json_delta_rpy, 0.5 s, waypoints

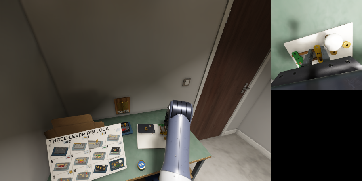R 528 -336 46, -1 1 -100, -96 29 1, 29. Base. Camera 28 124 776, 84 -27 -47, -31 -95 0

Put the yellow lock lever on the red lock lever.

{"arm": {"position": {"x": -0.2, "y": -0.1, "z": -13.3}, "rotation": {"roll": 0.0, "pitch": -0.1, "yaw": 0.0}}, "base": {"forward": 0.1, "left": -0.1, "turn_left": 0.0}}
